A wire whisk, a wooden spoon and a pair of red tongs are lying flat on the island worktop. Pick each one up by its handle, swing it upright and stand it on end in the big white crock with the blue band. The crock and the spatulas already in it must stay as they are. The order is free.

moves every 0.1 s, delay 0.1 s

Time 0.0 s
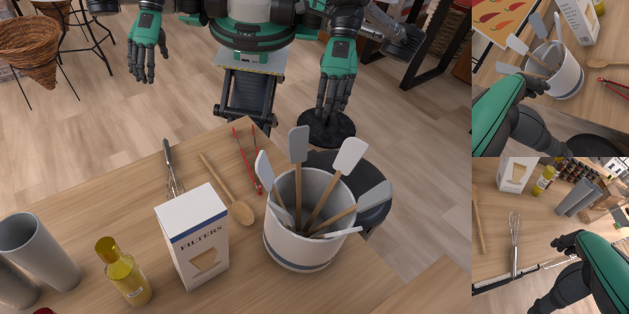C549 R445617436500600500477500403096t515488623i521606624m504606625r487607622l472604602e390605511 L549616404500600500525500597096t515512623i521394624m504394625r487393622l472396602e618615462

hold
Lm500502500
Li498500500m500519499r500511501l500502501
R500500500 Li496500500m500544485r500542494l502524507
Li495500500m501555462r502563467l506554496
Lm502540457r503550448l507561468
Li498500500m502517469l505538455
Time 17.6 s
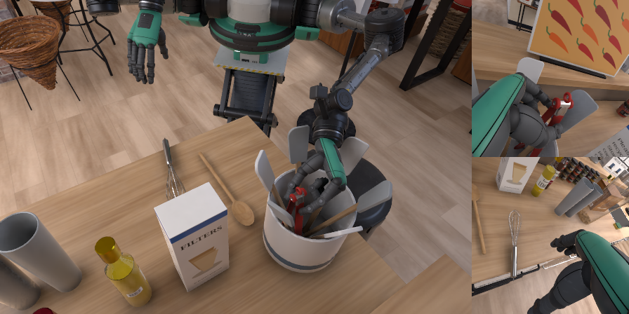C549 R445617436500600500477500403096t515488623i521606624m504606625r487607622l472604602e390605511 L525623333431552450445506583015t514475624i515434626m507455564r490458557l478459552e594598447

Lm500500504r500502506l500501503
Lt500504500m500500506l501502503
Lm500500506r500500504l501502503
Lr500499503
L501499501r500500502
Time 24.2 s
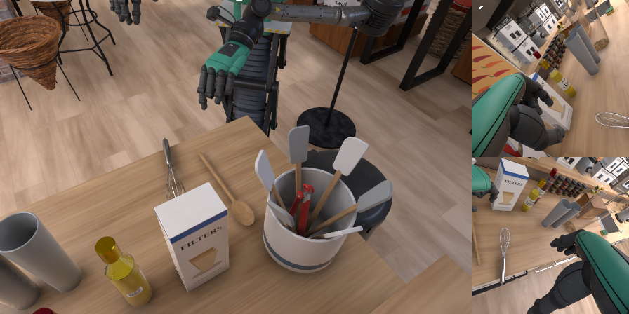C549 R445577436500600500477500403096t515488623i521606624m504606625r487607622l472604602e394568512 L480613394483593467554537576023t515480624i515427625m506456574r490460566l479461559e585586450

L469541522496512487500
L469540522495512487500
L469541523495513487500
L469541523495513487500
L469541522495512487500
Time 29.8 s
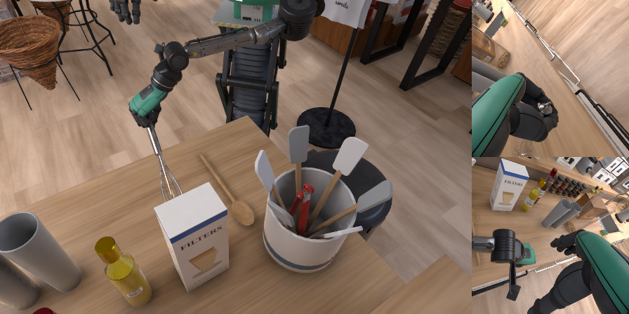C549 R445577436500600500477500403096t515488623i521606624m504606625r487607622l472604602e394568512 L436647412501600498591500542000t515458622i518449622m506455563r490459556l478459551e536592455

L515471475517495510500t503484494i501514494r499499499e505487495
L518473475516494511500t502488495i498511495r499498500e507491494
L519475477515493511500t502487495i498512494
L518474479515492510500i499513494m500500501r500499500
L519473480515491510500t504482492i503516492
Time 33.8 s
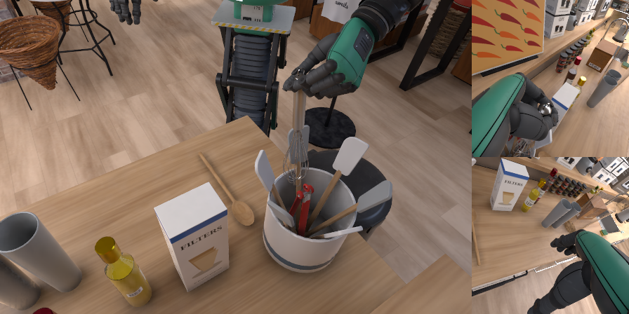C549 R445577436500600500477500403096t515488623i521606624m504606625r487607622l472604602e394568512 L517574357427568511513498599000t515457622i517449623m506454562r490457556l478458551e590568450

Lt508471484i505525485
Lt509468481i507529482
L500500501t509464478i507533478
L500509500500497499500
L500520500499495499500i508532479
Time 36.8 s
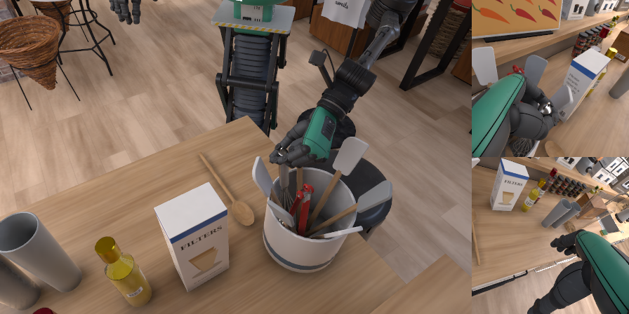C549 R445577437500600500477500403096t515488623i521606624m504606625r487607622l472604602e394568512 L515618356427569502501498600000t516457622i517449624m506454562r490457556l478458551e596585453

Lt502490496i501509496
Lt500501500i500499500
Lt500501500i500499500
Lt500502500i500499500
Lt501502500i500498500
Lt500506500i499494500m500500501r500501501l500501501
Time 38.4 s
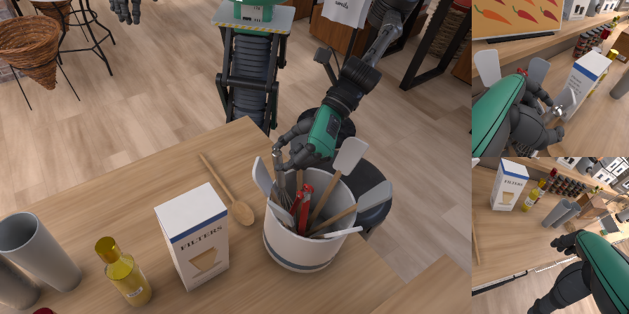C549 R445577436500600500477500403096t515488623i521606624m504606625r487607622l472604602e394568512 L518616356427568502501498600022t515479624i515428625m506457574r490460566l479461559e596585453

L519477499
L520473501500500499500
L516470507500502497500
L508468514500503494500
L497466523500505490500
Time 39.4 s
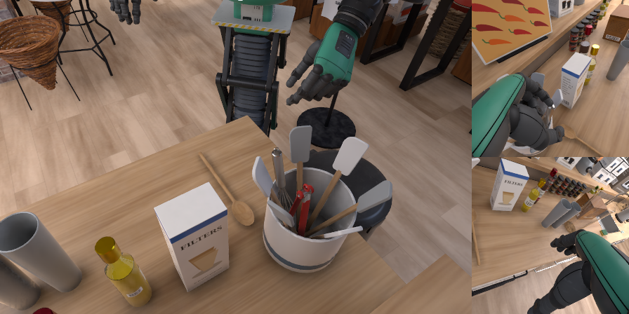C549 R445577437500600500477500403096t515488623i521606624m504606625r487607622l472604602e394568512 L521586373449585509513497599022t515479624i515427625m506457574r490460566l478461559e604569456

L494489512
hold
hold
hold
hold
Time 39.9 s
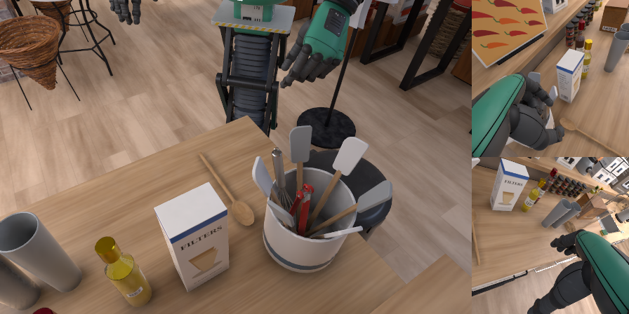C549 R445577436500600500477500403096t515488623i521606624m504606625r487607622l472604602e394568512 L519582378455589512515495599022t515479624i515427625m506457574r490460566l478461559e602566455

hold
L499500500
L498500500
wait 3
Lt500501500i500498501
Lt499508502i499490502
Lt499520501i499479501
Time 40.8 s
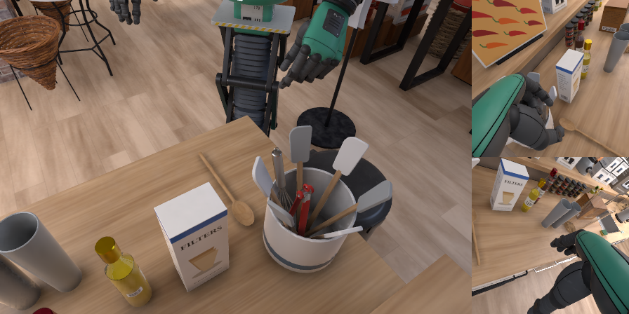C549 R445577436500600500477500403096t515488623i521606624m504606625r487607622l472604602e394568512 L519582378455588512515495599022t515479624i515427625m506457574r490460566l478461559e602566455

Lt500528499i500475499
Lt501525497i501478497
hold
hold
hold
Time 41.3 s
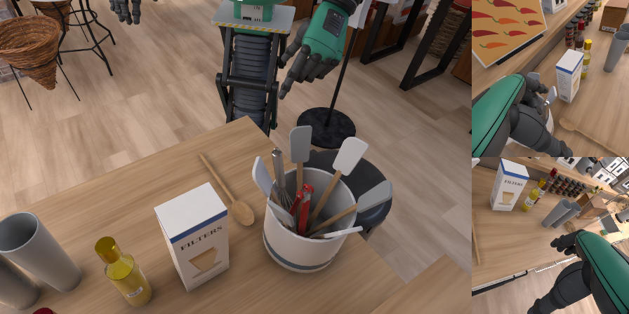C549 R445577436500600500477500403096t515488623i521606624m504606625r487607622l472604602e394568512 L519582378455588512515495599069t515511624i515397625m506457574r490460566l478461559e602566455

hold
L495509504498503497500t500495501i500506501
L488520508496506493500t500489501i500511501
L482531511493508490500t500487501i500511500
L478536513492510489500t500489498i500507498e497506498
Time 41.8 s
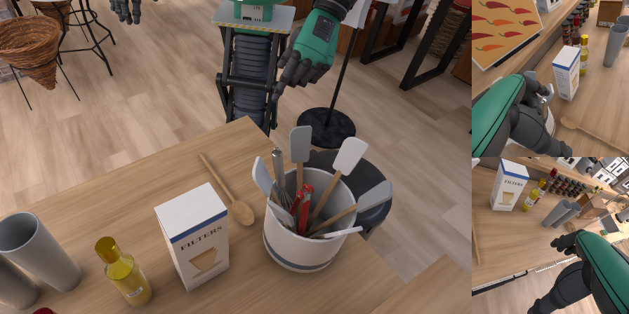C549 R445577436500600500477500403096t515488623i521606624m504606625r487607622l472604602e394568512 L516588380461592510521498598058t515504624i515406627m506457574r490460566l478461559e602567455

L476540515492511488500t500489493i500508490e495506497
L475540515491511488500t500487485i500511483e491506495
L475542515491511488500t500489485i500510485e490508495
L476541515491510488500t501490489i501509491
L476541515491510488500t501491496i501506499
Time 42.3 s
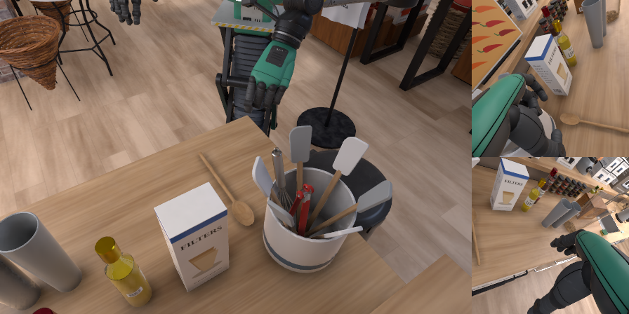C549 R445577437500600500477500403096t515488623i521606624m504606625r487607622l472604602e394569512 L504610387483599500540507591030t516485609i516422609m506457574r490460566l478461559e598570453

L476542516491511487500t500492497i501507497m500500499r500500499l501500499
L476542516491511487500t500499499i500502499m499500500r500500501l501500500
L476542516491511488500t500499500i500503500m499500500
L476542516491511488500i500501501m500500501r500500501e476510493
L476542516491511488500t500498500m501500500e472510493
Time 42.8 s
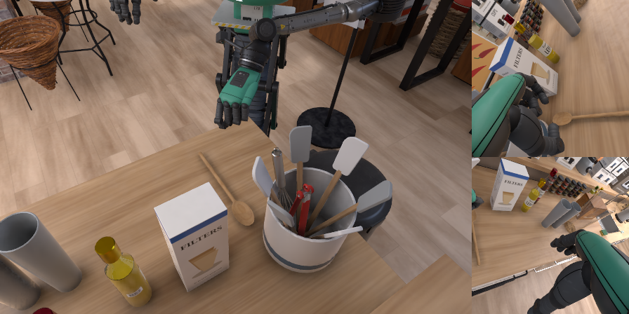C549 R445577436500600500477500403096t515488623i521606624m504606625r487607622l472604602e394568512 L493632395504599485559510580019t516477606i517429607m505457574r490460566l479461559e588576449

L476542515491511488500t501492498i501508497m501500498r500500498l500500499
L477544516492511488500t500499500i500501500m500499500r500500499l499500500
L477543516491511488500m500500501l500500501
L477543516491511488500m500500501r500500501l500500501e467518500
L477543516491511488500e464517502
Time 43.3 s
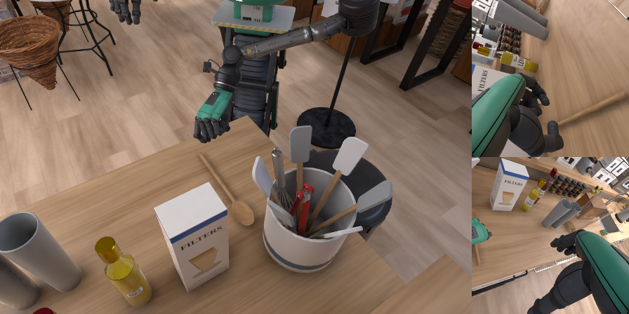C549 R445577436500600500477500403096t515488623i521606624m504606625r487607622l472604602e394568512 L481654402521592466576507565016t517475606i517432607m506456574r490460565l479461560e573584447

L478542515491511488500i500499500e463517504
L482535513493509490500
L486527510495507493500
L493514506497504496500
L498505502
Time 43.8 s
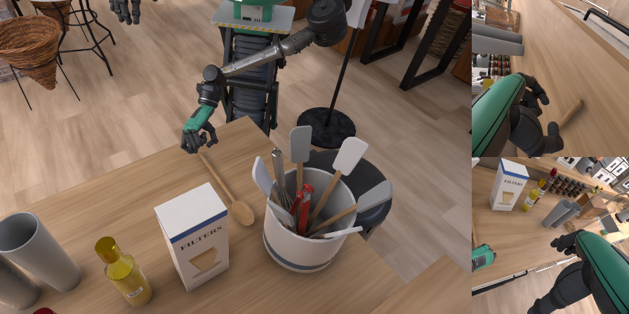C549 R445577436500600500477500403096t515488623i521606624m504606625r487607622l472604602e394568512 L472672408530582451586500552017t516475607i517430608m506456574r490460566l478461560e556593449

hold
hold
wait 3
L501500500
hold
hold
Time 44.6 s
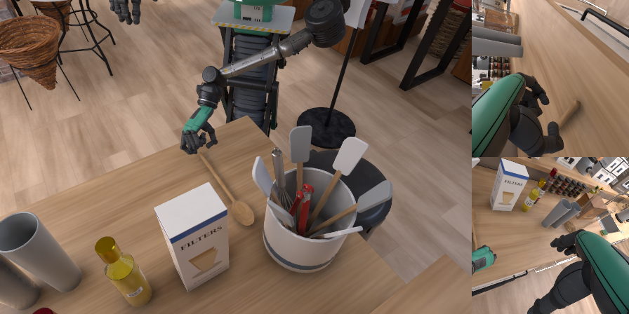C549 R445577436500600500477500403096t515488623i521606624m504606625r487607622l472604602e394568512 L472673408530582451586500551017t516475607i517430608m506456574r490460566l478461560e555594450

hold
L500503500
L500507500
L500512500
L500514500
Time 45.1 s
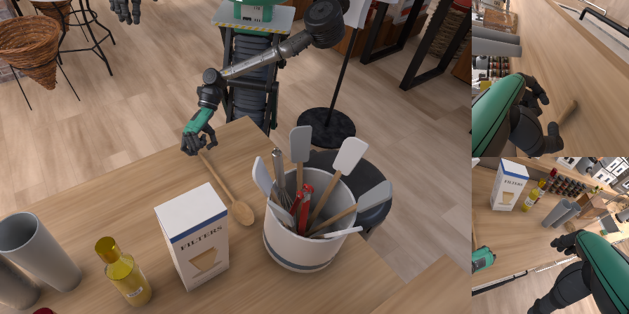C549 R445577436500600500477500403096t515488623i521606624m504606625r487607622l472604602e394568512 L472675408530582451586500551017t516475607i517430608m506456574r490460566l478461560e555594450

L499516501
L499515501
L500513501
L500509500
L500505500
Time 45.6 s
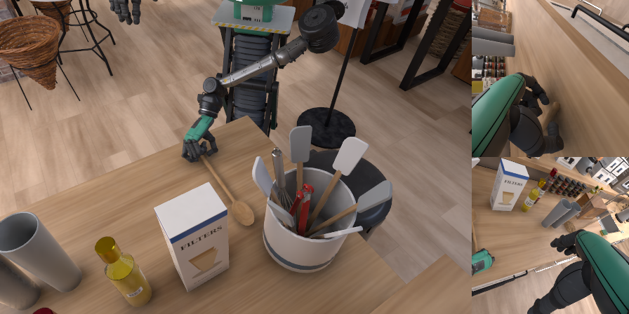C549 R445577436500600500477500403096t515488623i521606624m504606625r487607622l472604602e394568512 L471682409530582451586500551017t516475607i517430608m506456574r490460566l478461560e553599452

hold
Lt501500500
Lt501501500i500499501
Lt501497500i500502501
L500501501t501495500i500504501
L500500501
Li501505500
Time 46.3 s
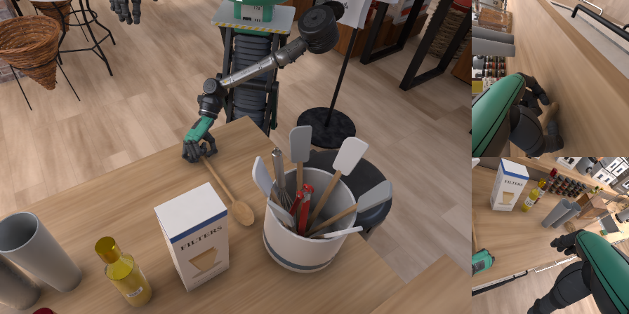C549 R445577437500600500477500403096t515488623i521606624m504606625r487607622l472604602e394568512 L471682408529582450586500551014t517473606i517432608m506456574r490460566l478461560e553600452

Li500505500
Lt500499500i500505500
Lt500498500i500505500
Lt500497500i500505500
Lt500497500i500505500
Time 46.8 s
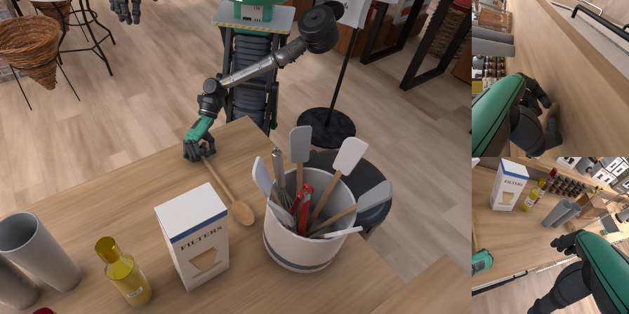C549 R445577437500600500477500403096t515488623i521606624m504606625r487607622l472604602e394568512 L471682408529582451586500551007t517469606i518438608m506457574r490460566l478461560e553600452

Lt500497500i500505500
Lt500497500i500505500
Lt501498498i501503498l500500499
Lt502488493i503511493m500500497r500500497l500500498
Lt503480487i504518487l501500497
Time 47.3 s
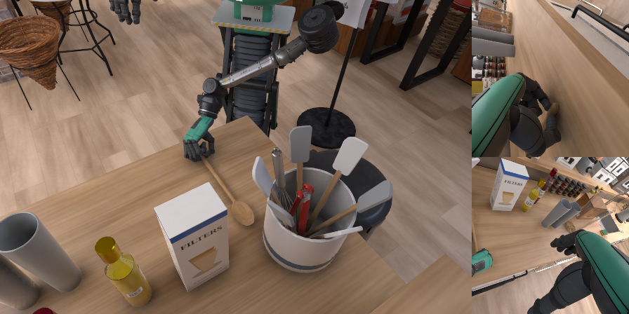C549 R445577437500600500477500403096t515488623i521606624m504606625r487607622l472604602e394568512 L471682408529582451586500551002t517467607i518443608m506457574r490460566l478461560e553600452

L501501501t503478486i503520486m500500497r500500497
L500497502t503477486i501521486m500500497r500500497l501499497
L501489499m500500497r500500497e502491496
L500478499t503480488i504518488m500500497r500500497l501500498e504485494
L501470498t502484490i503514490m500500497r500500497l500500498e508482493
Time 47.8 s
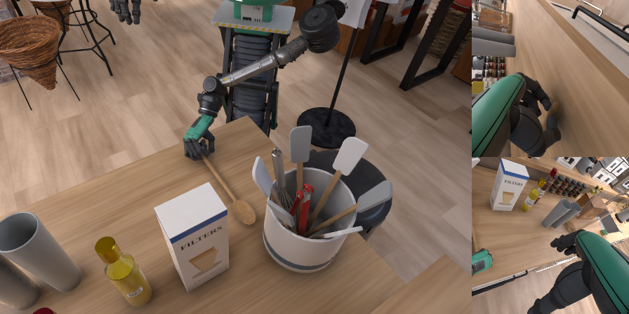C549 R445577437500600500477500403096t515488623i521606624m504606625r487607622l472604602e394568512 L471680409529582451586500551001t518466607i519443608m507456569r490460561l479460555e553598452

L502462497t501489493i502510493m500500497l500500498e510479492
L503457496500500500500i502510494m500500497r500499497l500500498e513477492
L504453493501500501500t500487492i502511493m500500497l500499498e514474492
L505452490503499502500t501485491i503513491e515472493
L505455486507498504500t501483490i503516490m500499498r499499499l500499499
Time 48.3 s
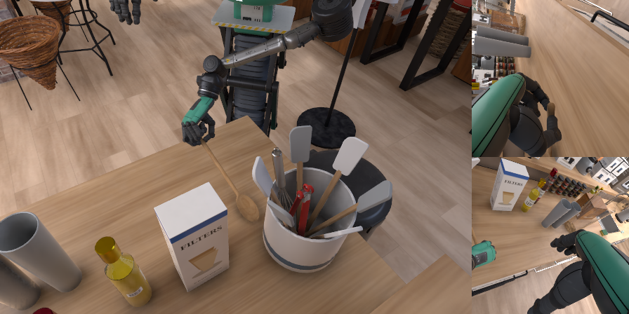C549 R445577437500600500477500403096t515488623i521606624m504606625r487607622l472604602e394568512 L473661407529582451586500551001t518466607i518443608m507456564r490459557l479460552e559587447

L506458482510498506500t502481488i504518488l500499499
L506461480513498508500t502479486i504519486r500498499
L507463479515497510500t501482489i503516489m500499499
L506464479516497511500t500487492i502512492r500499499l500499499
L505464479516497511500t500489494i502510494r499499499e508489500
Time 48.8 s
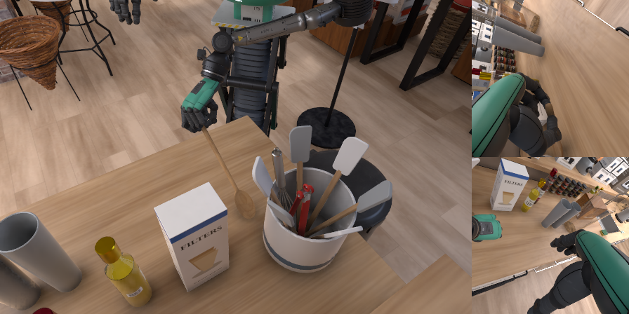C549 R445577436500600500477500403096t515488623i521606624m504606625r487607622l472604602e394569512 L475640398520593469584500554002t518466607i519443608m507455562r490457556l478458551e568577446

L504463481515497511500e505489500
L505462482515497512500
L506460482515497512500
L507457482515497511500
L507453483514497511500
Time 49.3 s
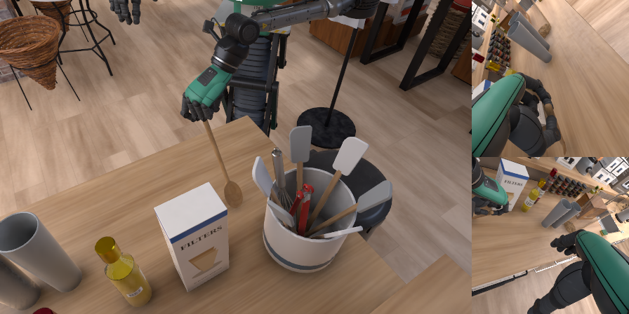C549 R445577436500600500477500403096t515488623i521606624m504606625r487607622l472604602e394568512 L477620389501600498581500559002t517466606i520443608m507455562r489457555l478457550e571573446

L509450485512497510500t502487493i501513492m500500501r500500501l501501501
L512448486510497509500t502485491i501515490
L514448488509496507500t503482490i503517488
L517448489507496506500t503480487i504519486e494477502
L518448491505496505500t503478486i504521484
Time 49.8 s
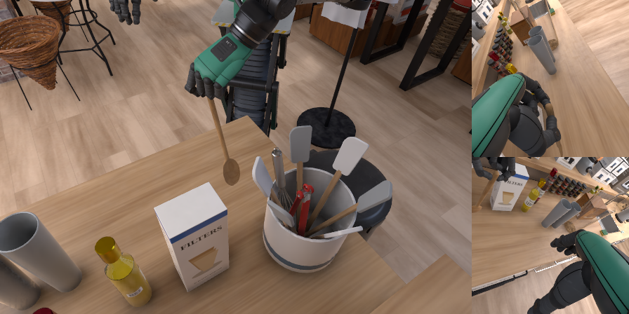C549 R445577436500600500477500403096t515488623i521606624m504606625r487607622l472604602e394568512 L482594382484597519577501564002t517466606i519443608m507455563r490457556l478458551e567567446

L521449493503496504500t503477484i505521483
L522452495502497503500
L521460496502497502500
L516469498501498501500
L509483500
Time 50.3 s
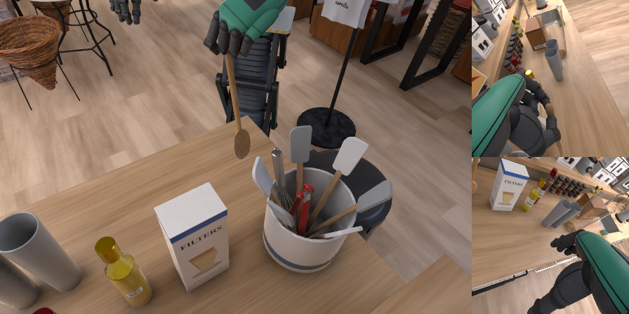C549 R445577436500600500477500403096t515488623i521606624m504606625r487607622l472604602e394568512 L492569378476594523573502569002t517466606i519443608m507455563r490457556l478458551e566556448

L503494500500499500500
L500500500t503481488i504519486m500500499r500500499l500500499
Lt502485491i503515489m500500498r500499498l500499499
L501498500t502490494i502511493
L509489500499498501500m500500499
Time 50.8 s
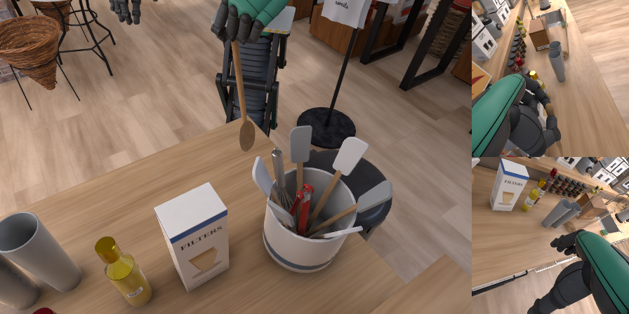C549 R445577436500600500477500403096t515488623i521606624m504606625r487607622l472604602e394568512 L494565378475594523572502570002t518466607i519443608m507454562r490457555l478458550e566554448

L518478501498496502500m500500501r500500501
L530469501497494504500
L538465500497494504500e529489507
L544470496496494503500e527489507
L546480493497495502500e524494507
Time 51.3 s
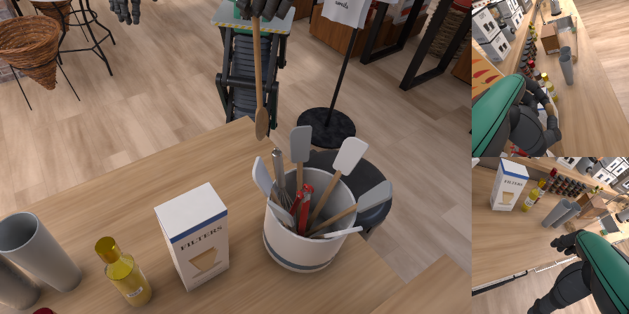C549 R445577436500600500477500403096t515488623i521606624m504606625r487607622l472604602e394568512 L505553378469593518566508575002t518466607i518443608m507454562r490456556l478457550e575551450

L545499488498497501500
L541516484498499500500
L535532482
L529540483500500500500
L522538486
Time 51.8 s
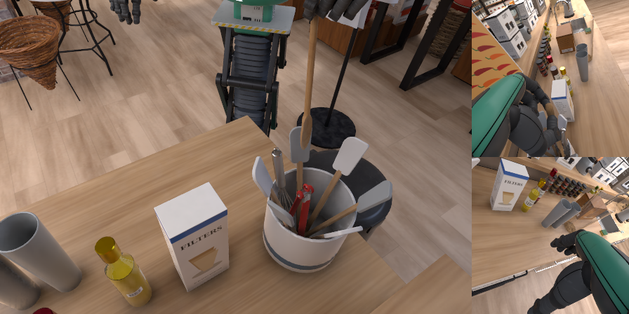C549 R445577437500600500477500403096t515488623i521606624m504606625r487607622l472604602e394568512 L527555370467594512562512577002t519466607i519443608m507454562r490456556l478457550e586553451

L515530491
L507517496
hold
hold
hold
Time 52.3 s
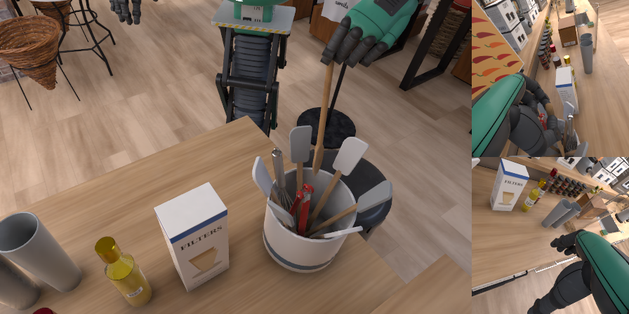C549 R445577436500600500477500403096t515488623i521606624m504606625r487607622l472604602e394568512 L534568366466593513562512577002t519466607i519443608m507454562r490456556l478457550e590560451

hold
hold
L502510499500503500500
L504521498500505500500
L507531497500506500500t500489495i502511493l501501501
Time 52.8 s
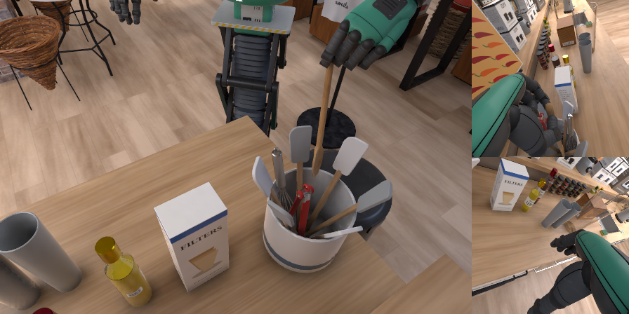C549 R445577437500600500477500403096t515488623i521606624m504606625r487607622l472604602e394568512 L534571366467593514564512576002t519466607i519443608m507454562r490456556l478457550e590561451

L508535496500507501500e501512499
L508536498500506501500
L506533499500504501500
L505532501
L504531502499501500500
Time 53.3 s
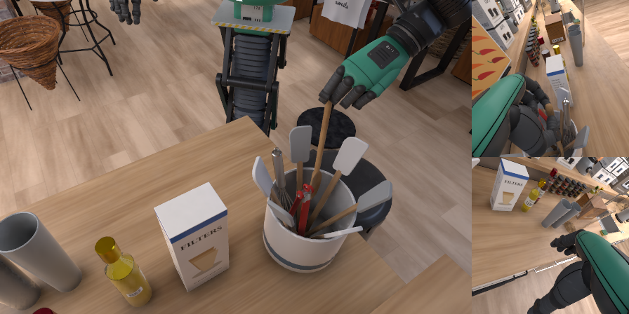C549 R445577436500600500477500403096t515488623i521606624m504606625r487607622l472604602e394568512 L538589364467593517571513569002t518466607i518443608m507454562r490456556l478458551e591568450

L504529503499501500500
L504528503
L503527502499501501500
L503527502
L501526503
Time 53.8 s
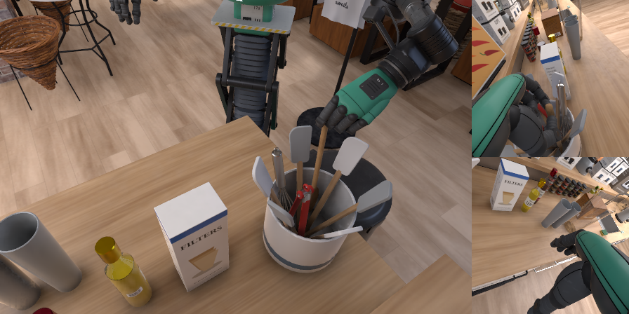C549 R445577436500600500477500403096t515488623i521606624m504606625r487607622l472604602e394568512 L539604365467593516572514568002t518466607i519443608m507454562r490456556l478458551e596576452

L499525503500501501500
L498521503
L497516503500501501500
L498508502
hold
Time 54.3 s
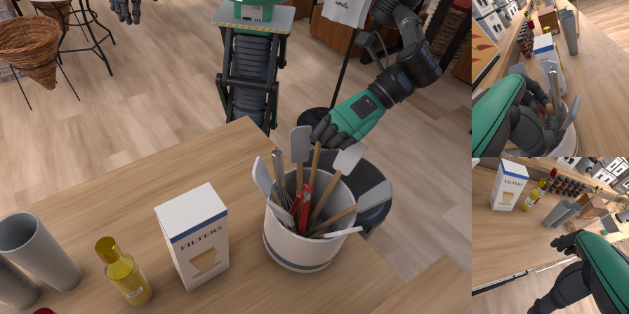C549 R445577436500600500477500403096t515488623i521606624m504606625r487607622l472604602e394568512 L539615367465592517573515567002t518466607i519443608m507454562r490456556l478458551e597583453

L500500500
hold
Lt500492496i502509494
Lt500497499i501503498
Lt500501500i500499500
Lt500502500
Lt500502500i499498500
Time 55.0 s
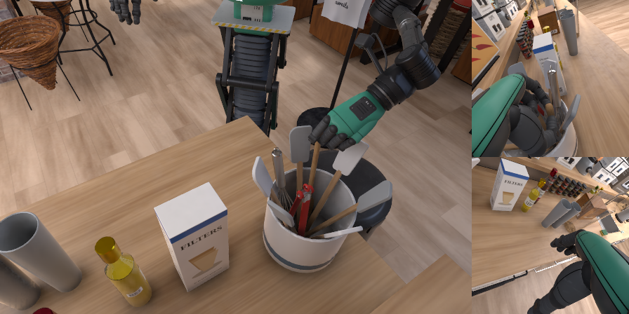C549 R445577436500600500477500403096t515488623i521606624m504606625r487607622l472604602e394568512 L539616367465592517573515567003t518467607i519443608m507454562r490456556l478458551e597583453

Lt500503500i499498500
Lt500506501i499493500m500501502r500501501l500501501
Lt500508501i499490500m500502506r500500503
Lt499505500i499492499m500502507r500501504l500502505
Lt499502499m500501507r500502507l500501504
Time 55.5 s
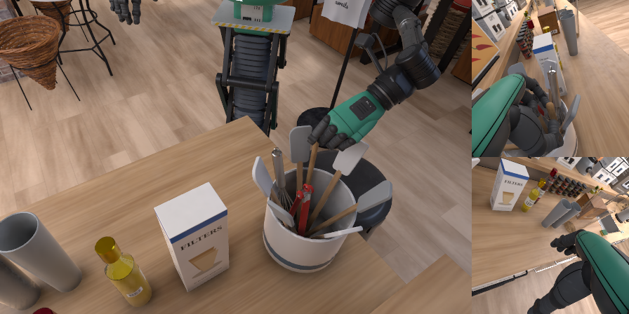C549 R445577436500600500477500403096t515488623i521606624m504606625r487607622l472604602e394568512 L539616367465592517573515567013t518474607i517435608m507456564r490457557l478459552e597583453

Lm500500506
Lr500501502l501501503
L501499500m500500503r500500502l501501503
L502494500e502495501
L504487499l500500502e502491501
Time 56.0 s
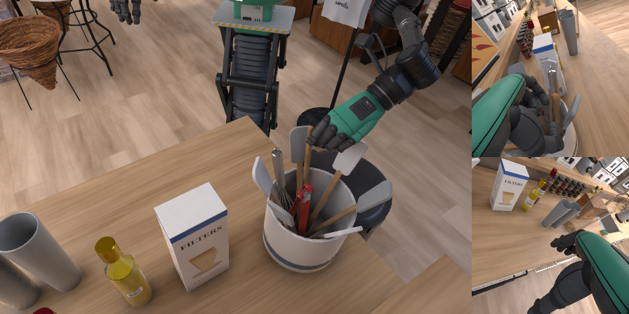C549 R445577436500600500477500403096t515488623i521606624m504606625r487607622l472604602e394568512 L539616367465592517573515567017t517476607i517431607m507457573r490459564l479461557e597583453

L507479498r500501501
L510473499
L509470506
L508471515
L506476528
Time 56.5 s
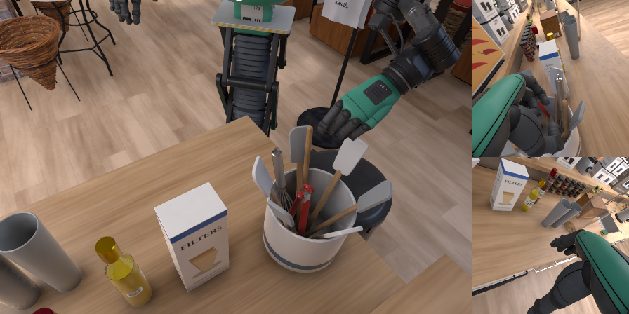C549 R445577436500600500477500403096t515488623i521606624m504606625r487607622l472604602e394568512 L542606366465592517573515567017t517476607i517431607m507457574r490460566l478461559e599578454

L504480538
L502484544
L501485544e533495528
L501487537
L500490528
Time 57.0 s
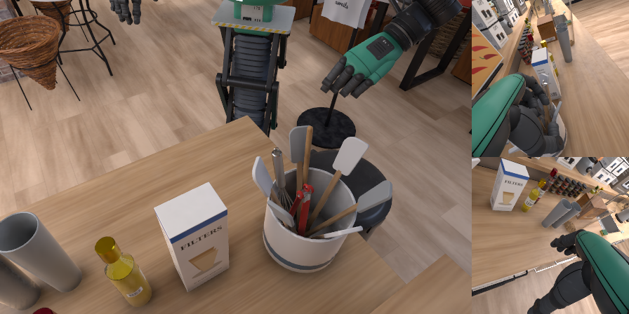C549 R445577437500600500477500403096t515488623i521606624m504606625r487607622l472604602e394568512 L545595386466593516573516567017t517476607i517431607m507457574r490460566l478461559e616576465

L500495515
L500499505
hold
hold
hold
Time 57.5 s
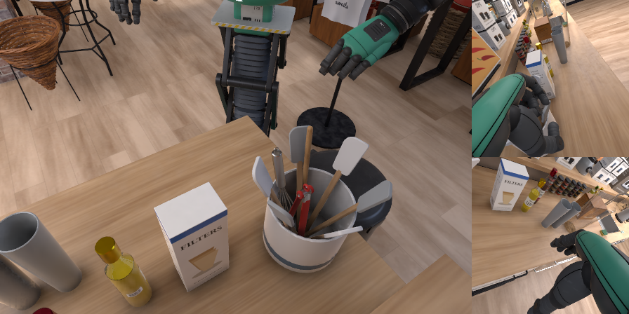C549 R445577436500600500477500403096t515488623i521606624m504606625r487607622l472604602e394568512 L545592393465592516573515567017t517476607i517431607m507457574r490460566l478461559e621575470

hold
hold
hold
hold
hold
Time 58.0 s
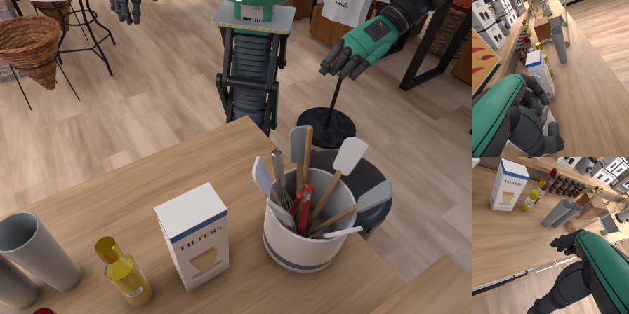C549 R445577437500600500477500403096t515488623i521606624m504606625r487607622l472604602e394568512 L545592393465592517573515567017t517476607i517431607m507457574r490460566l478461559e621575470

hold
hold
hold
hold
hold
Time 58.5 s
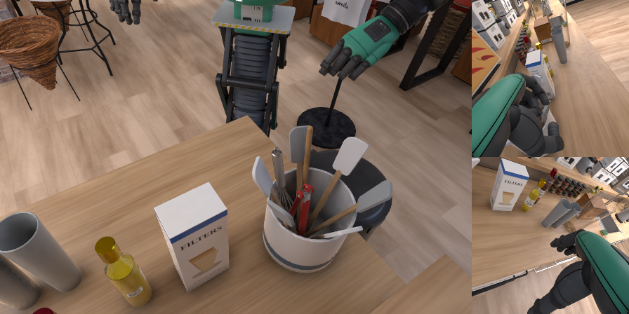C549 R445577436500600500477500403096t515488623i521606624m504606625r487607622l472604602e394568512 L545592393465592517573515567017t517476607i517431607m507457574r490460566l478461559e621575470

done
